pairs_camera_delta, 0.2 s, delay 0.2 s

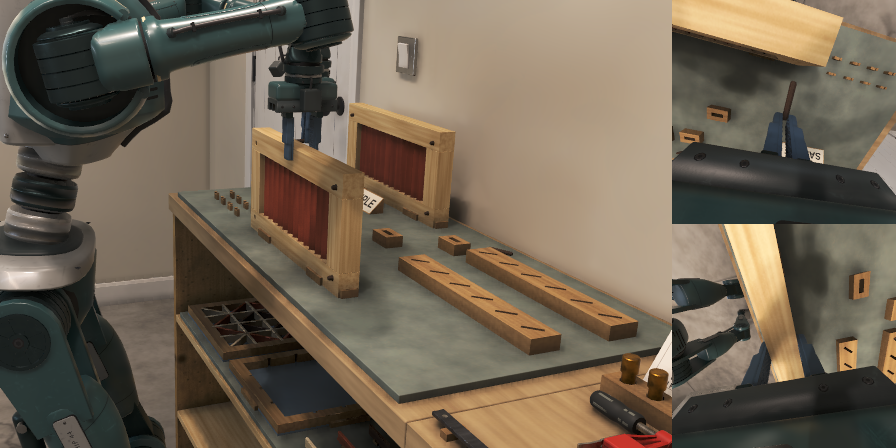R -61 -125 1450, -4 96 27, 91 -8 41, 35. L -55 -174 1655, -8 96 26, -43 -26 86, 7. Base. Camera 484, 4 -96 -27

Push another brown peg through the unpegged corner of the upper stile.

R: position x=+0 y=+0 z=+0 rotation rx=+0.0 ry=+0.1 rz=+0.1 grip=-35 | L: position x=-6 y=+1 z=-6 rotation rx=+0.2 ry=+0.1 rz=+0.2 grip=-7 | base forward=+0 left=+0 turn_left=+0.0
